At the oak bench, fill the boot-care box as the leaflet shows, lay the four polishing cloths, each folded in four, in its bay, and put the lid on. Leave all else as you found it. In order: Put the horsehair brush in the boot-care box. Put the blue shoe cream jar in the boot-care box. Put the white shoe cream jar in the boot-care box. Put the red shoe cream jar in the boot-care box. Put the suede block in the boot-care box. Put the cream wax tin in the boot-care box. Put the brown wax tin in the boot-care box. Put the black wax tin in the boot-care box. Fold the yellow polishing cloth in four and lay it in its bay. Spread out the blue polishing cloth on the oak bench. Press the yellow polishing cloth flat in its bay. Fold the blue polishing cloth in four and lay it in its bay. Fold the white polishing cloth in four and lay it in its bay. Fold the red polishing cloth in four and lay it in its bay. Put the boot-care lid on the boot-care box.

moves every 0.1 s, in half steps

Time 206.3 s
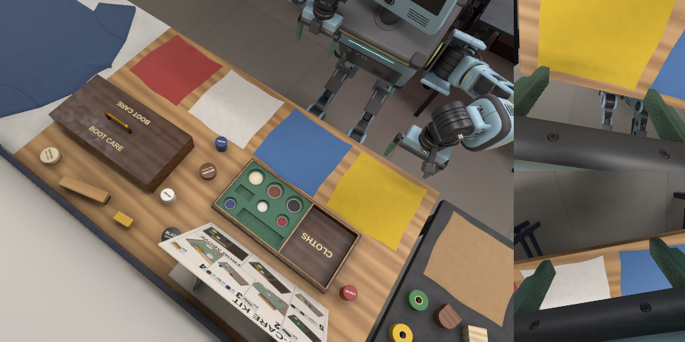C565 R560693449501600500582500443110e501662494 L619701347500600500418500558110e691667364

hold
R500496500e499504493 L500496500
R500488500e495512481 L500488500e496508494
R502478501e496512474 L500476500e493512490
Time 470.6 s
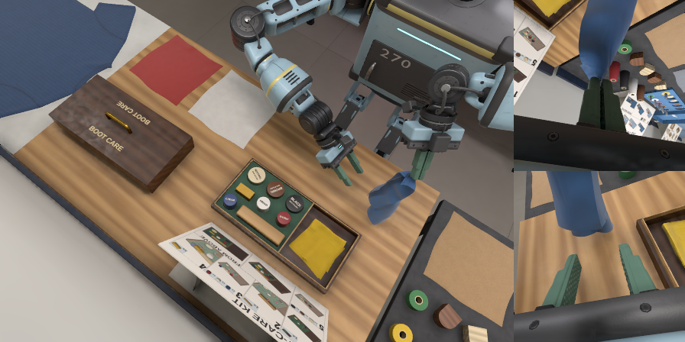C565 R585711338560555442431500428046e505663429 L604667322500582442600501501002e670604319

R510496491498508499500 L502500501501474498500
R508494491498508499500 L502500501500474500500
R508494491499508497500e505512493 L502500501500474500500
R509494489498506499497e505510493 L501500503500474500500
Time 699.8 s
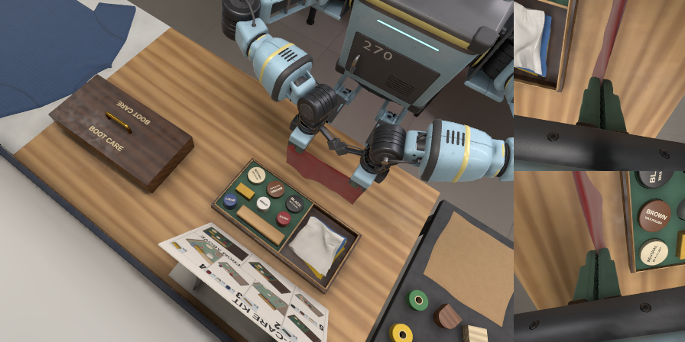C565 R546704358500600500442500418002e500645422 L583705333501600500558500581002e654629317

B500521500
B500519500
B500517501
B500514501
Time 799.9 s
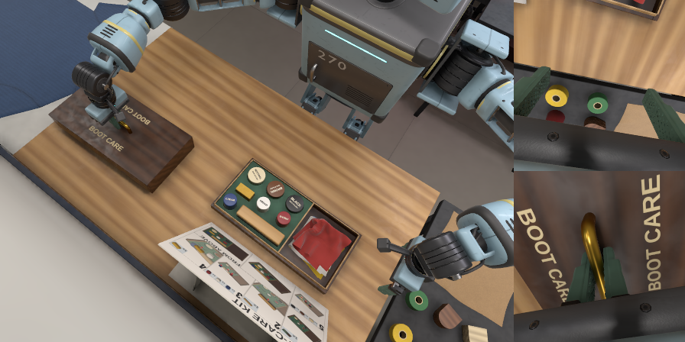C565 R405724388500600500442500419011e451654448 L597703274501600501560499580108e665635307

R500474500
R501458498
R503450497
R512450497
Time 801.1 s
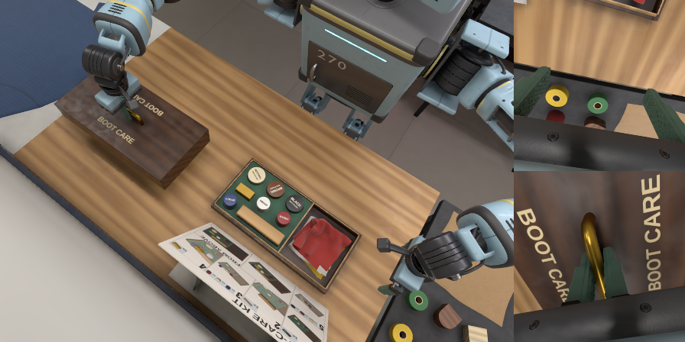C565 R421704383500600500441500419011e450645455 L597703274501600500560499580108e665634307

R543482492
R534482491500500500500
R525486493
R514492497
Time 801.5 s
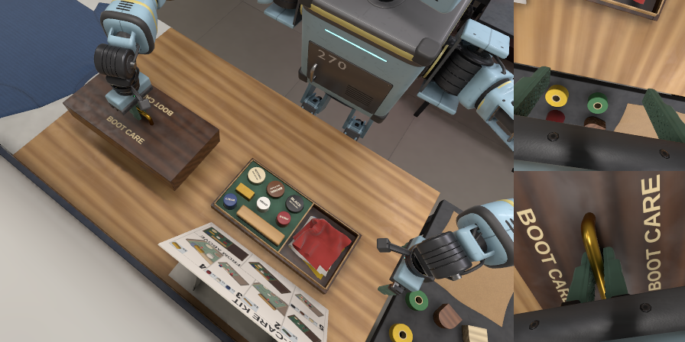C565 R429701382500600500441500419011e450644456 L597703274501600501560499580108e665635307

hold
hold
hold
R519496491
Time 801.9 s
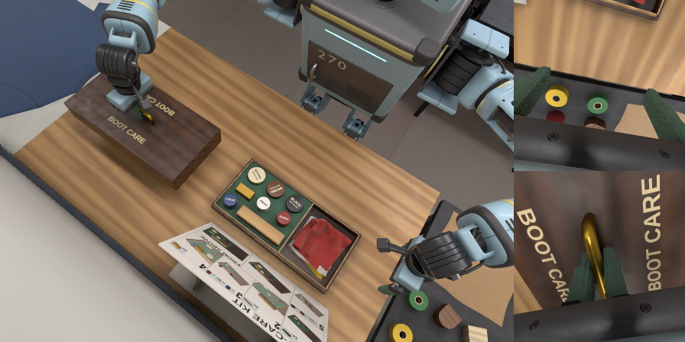C565 R429700382500600500441500419011e450644456 L597703274501600501560499580108e665635307

R539496480
R557496470500500500500
R567498466
R572498466
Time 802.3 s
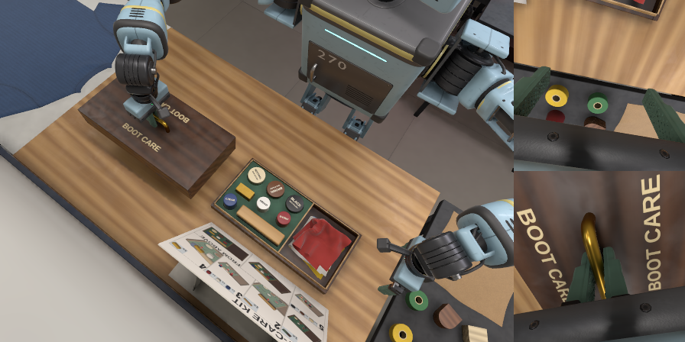C565 R442700375500600501440500420011e450644452 L597703274501600501560499580108e665635307

R572498466498500499500e502492470
R572496466e504490467
R572496466e505494463
R571496463e508496458
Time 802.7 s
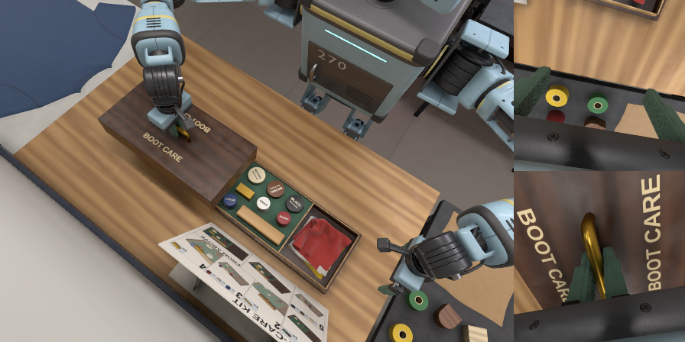C565 R458700367500600500440500420011e451642445 L597703274501600500560499580108e665635307

R570500461e509498454
R567498457e512498448
R567498457e514498443
R567498457e517498442
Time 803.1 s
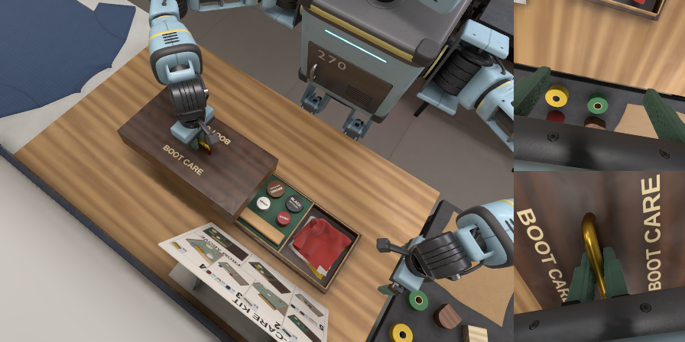C565 R471701359500600500440500420011e454642434 L597703274501600501560499580108e665635307

R565498456e520498445
R566498454e523496442
R567500457e525498443
R566500459e527500444
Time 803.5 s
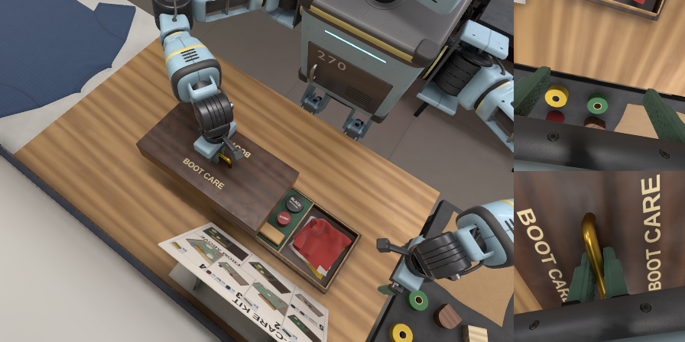C565 R487701348500600501440500420011e458642421 L597703274501600501560499580108e665635307

R565496456e531498444
R567498457e536500444
R568500455e539500445
R567500457e541500446
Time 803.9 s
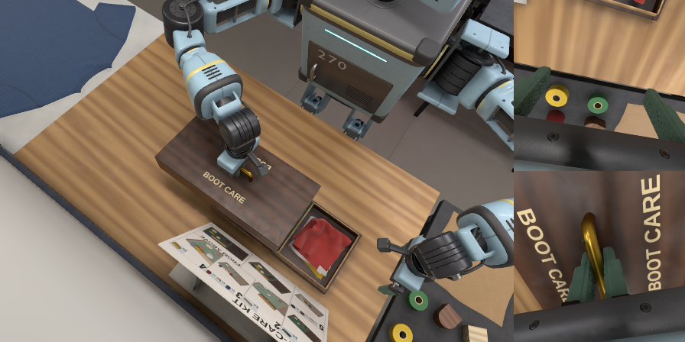C565 R500701339500600500440500420011e466642408 L597703274501600500560499580108e665635307

R567500457e543500447
R567498457498500499500e547500448
R565496456e550500450
R565498456e555502450
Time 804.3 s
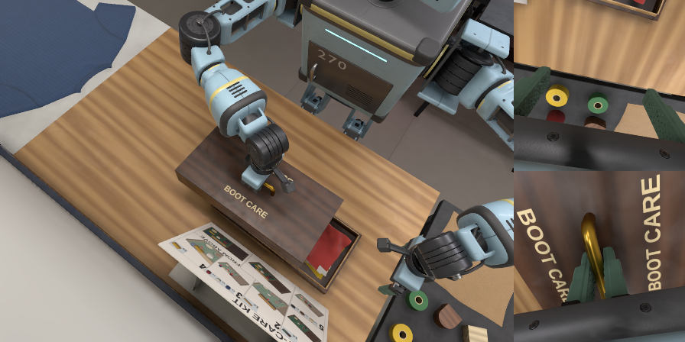C565 R515701329500600500440500420011e477642396 L597703274500600500560499580108e665634307

R565502456e556504452
R567498457
R567498457
R565502456
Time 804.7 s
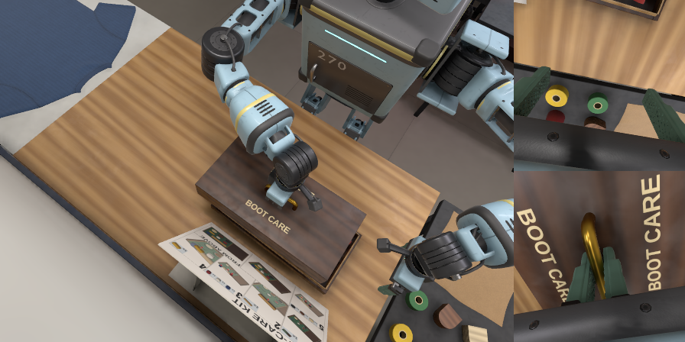C565 R531702318500600500440500420011e490643386 L597703274501600501560499580108e665635307

R561508461
R539520476
R516528489
R501520498
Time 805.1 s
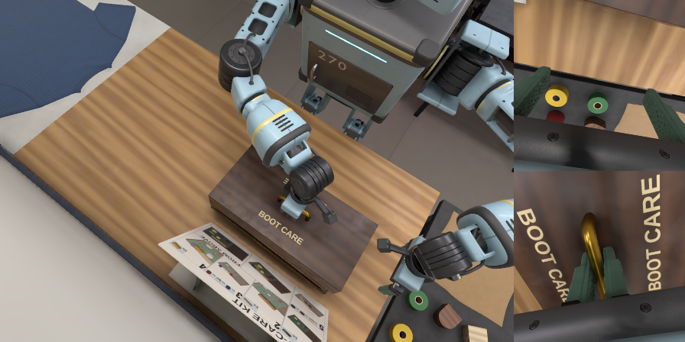C565 R538707313500600500440500420011e500646381 L597703274501600501560499580108e665635307

hold
hold
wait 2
R499498502
R499500502502502501500
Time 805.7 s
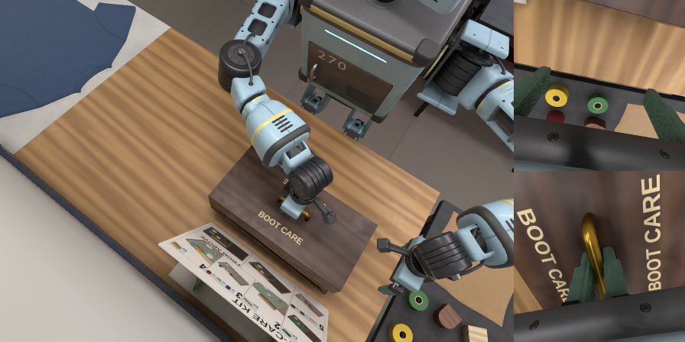C565 R538707314500600500440500420011e500647381 L597703274501600501560499580108e665635307

R498502504
R498502504502502501500
R498502504
R499504502
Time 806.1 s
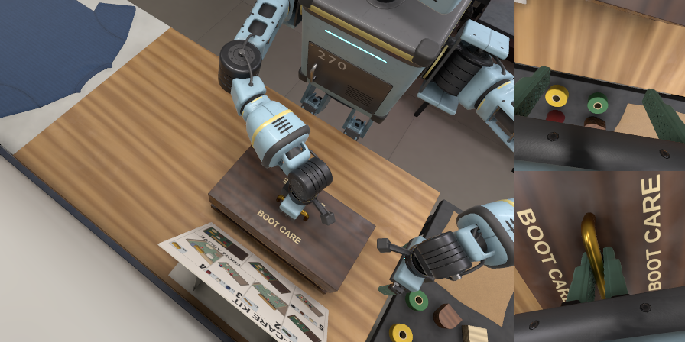C565 R538708314500600501439501421011e500647381 L597703274501600501560499580108e665635307

R499506502500502500500
R499506502
R499508502
R500508500
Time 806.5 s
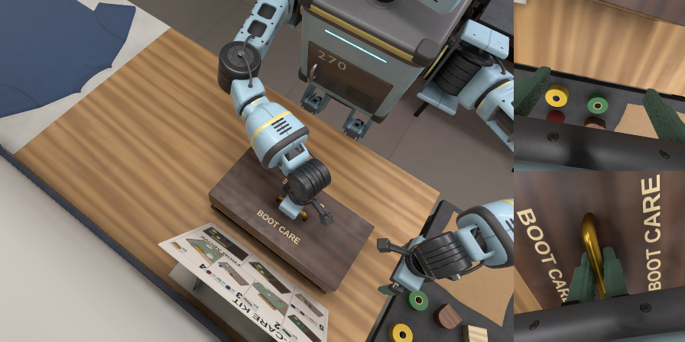C565 R537710315500600501438501421011e499648381 L597703274501600501560499580108e665635307

R500508500
R502510501
R502510501
R500506500
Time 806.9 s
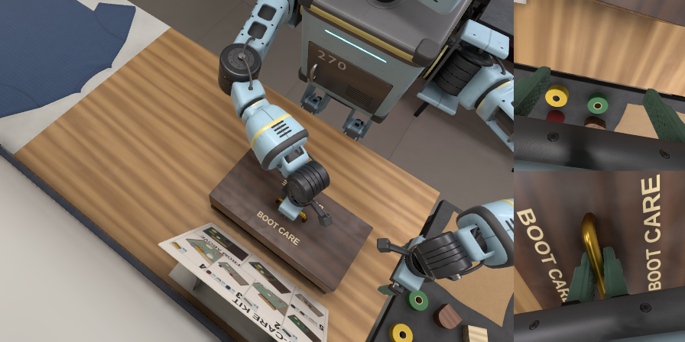C565 R538713315500600501438501421011e500650381 L597703274501600501560499580108e665635307

R500502500
hold
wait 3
R500498500
R500500500
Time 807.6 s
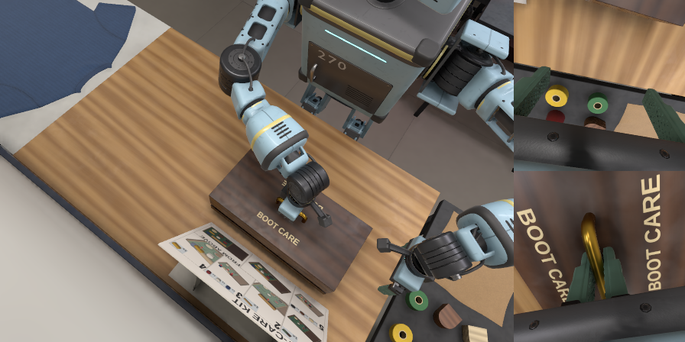C565 R538714314500600501438501421011e500650381 L597703274501600501560499580108e665635307

R500502500502500501500
R500502500
R500502500
hold
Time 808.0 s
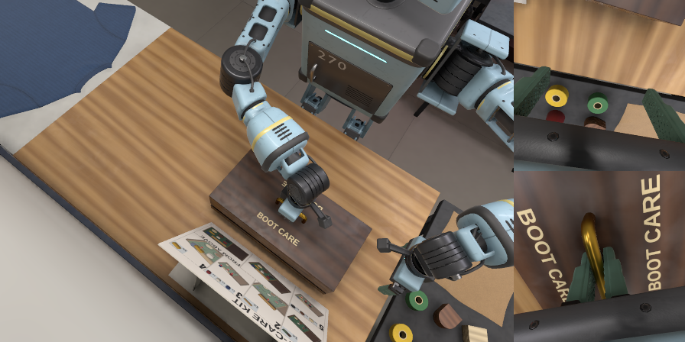C565 R538715314499600502438501421011e501651380 L597703274501600501560499580108e665635307

R497500501
R500502500
R500504500
R500502500
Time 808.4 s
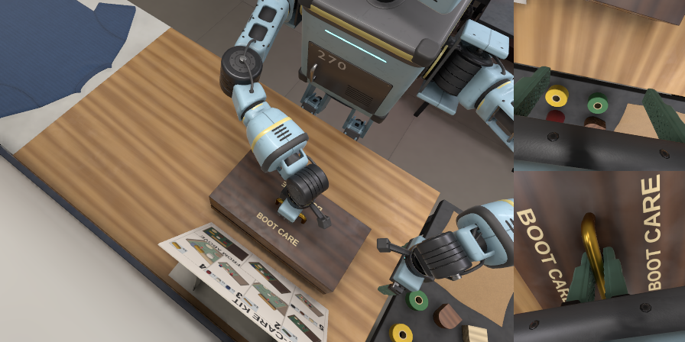C565 R537716314499600502438501421011e501651380 L597703274501600501560499580108e665635307

R500502500
hold
R502502501
R500502500
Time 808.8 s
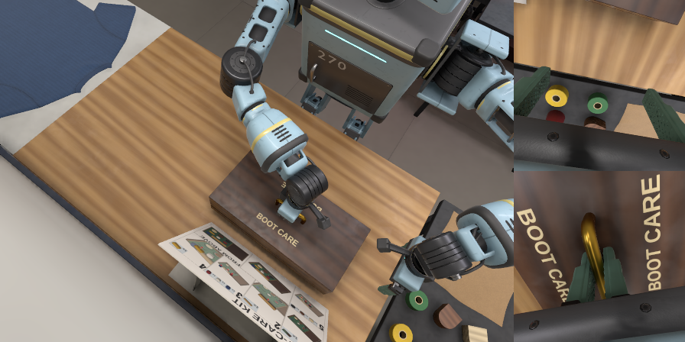C565 R537717314499600502438501421011e501652380 L597703274501600501560499580108e665635307

R499502502
R499502502
R500502500
R500504500
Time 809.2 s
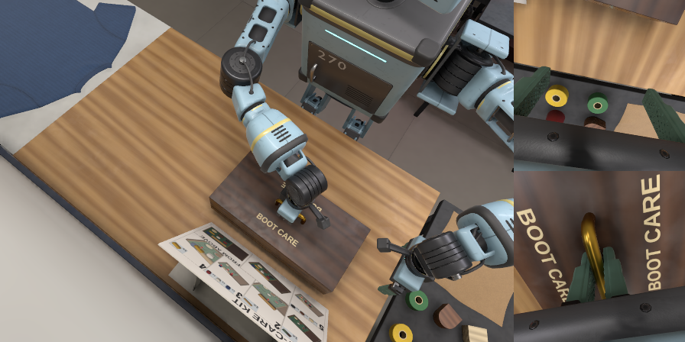C565 R537717314500600502438501421011e500652380 L597703275501600501560499580108e665635307

hold
R500498500
hold
hold
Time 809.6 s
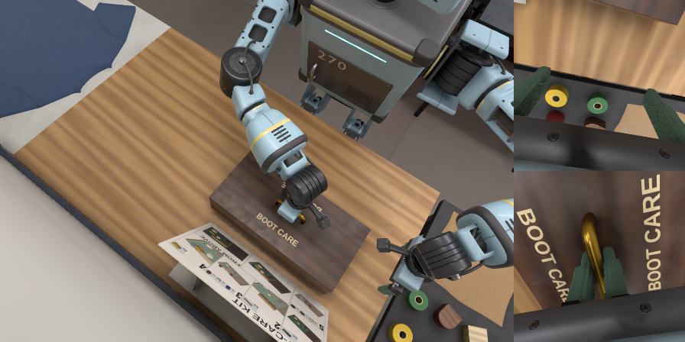C565 R537717314500600502438501421011e500652380 L597703274501600501560499580108e665635307

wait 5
R500500500
hold
R500502500
hold
R500504500
R500506500
hold
R500508500
hold
R500510500
hold
hold
R500506500
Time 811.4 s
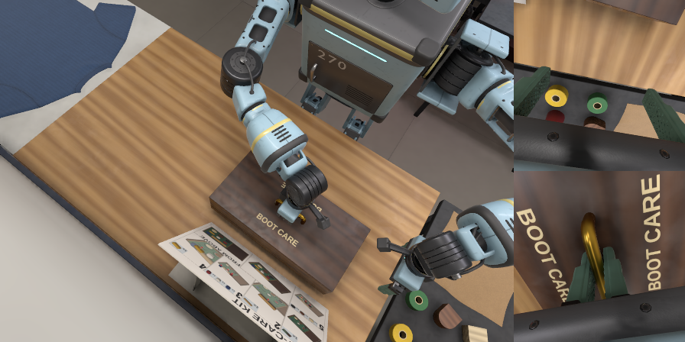C565 R537717314500600502438501421011e501652380 L597703275501600501560499580108e665635307

R500506500500500500512
R500504500
hold
hold
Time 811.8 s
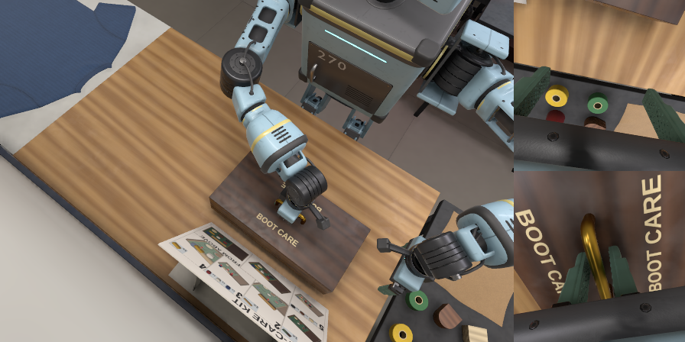C565 R537718314500600502438501421023e501653380 L597703274501600501560499580108e665635307

R500498500500500500521
hold
hold
hold
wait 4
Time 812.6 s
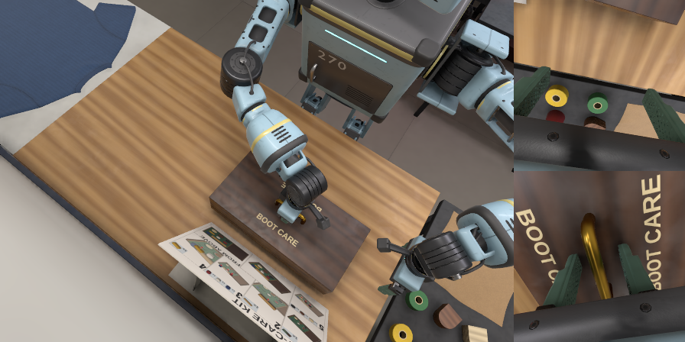C565 R537718314500600502438501421044e501652380 L597703274501600501560499580108e665635307

R500478500500500500505 L503496503
R500454500500500500515 L505492509
R500434500 L509488515
R498426504500500500508 L512486518
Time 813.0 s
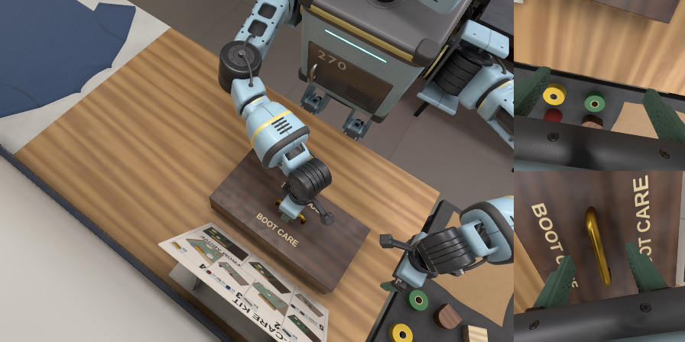C565 R537709314500600502438501421059e500648381 L598702276501600500560499580108e667634308

R488426517 L515484522
R477438533500500500503 L518486523
R465456550 L518488523
R459476563 L515488522
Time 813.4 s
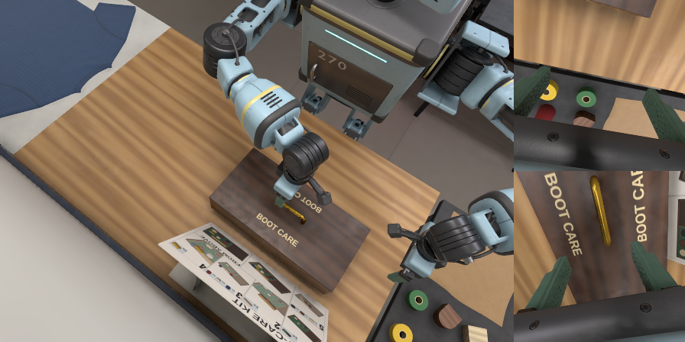C565 R532695323499600501438501421070e491640385 L602698282501600500560499580108e672634310

R455488568 L513490521
R454488570500498500505 L515490520
R454488570 L517490521
R454488570501500498503 L518490523
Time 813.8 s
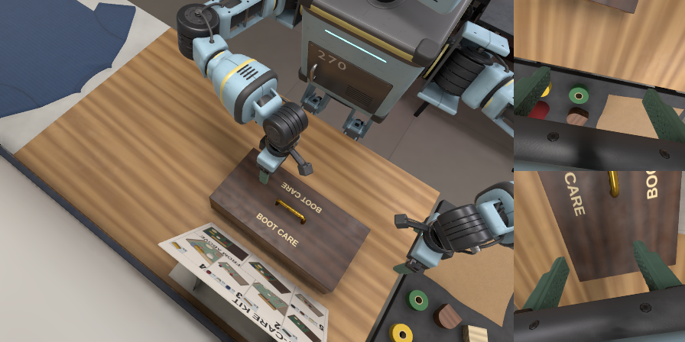C565 R522692338500600501439500421078e476638397 L605696286500600500560500580108e677635312

R454488570 L518490523
R454488570502500501503 L517490521
R455488568 L517490521
R455488568500498500500e457490569 L518490523
